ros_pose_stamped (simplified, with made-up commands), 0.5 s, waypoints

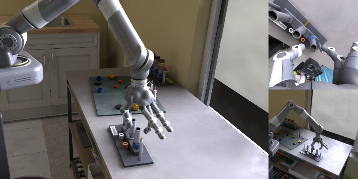R 373 -493 135, 2 -4 -100, 33 -94 5, 56, tips 0 -41 176, 30 125 157, 0 38 178, -30 124 157. Base. Camera -284 -1272 759, 57 71 -42, 80 -60 6
pose: {position: {x: 0.3732, y: -0.4925, z: 0.1351}, orientation: {x: 0.985, y: 0.169, z: 0.007, w: 0.023}}
gripper: {position: 0.0557}
thumb: {thumb_x: 0.0000, thumb_y: -0.0407, thumb_z: 0.1763}
index: {index_x: 0.0303, index_y: 0.1247, index_z: 0.1570}
middle: {middle_x: 0.0000, middle_y: 0.0383, middle_z: 0.1783}
ring: {ring_x: -0.0303, ring_y: 0.1238, ring_z: 0.1572}
base: {forward: 0.0000, left: 0.0000, turn_left: 0.000}

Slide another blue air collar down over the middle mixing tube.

pose: {position: {x: 0.3996, y: -0.4062, z: 0.1731}, orientation: {x: 0.982, y: 0.189, z: 0.006, w: 0.023}}
gripper: {position: 0.0556}
thumb: {thumb_x: 0.0000, thumb_y: -0.0406, thumb_z: 0.1764}
index: {index_x: 0.0303, index_y: 0.1239, index_z: 0.1572}
middle: {middle_x: 0.0000, middle_y: 0.0390, middle_z: 0.1782}
ring: {ring_x: -0.0303, ring_y: 0.1243, ring_z: 0.1567}
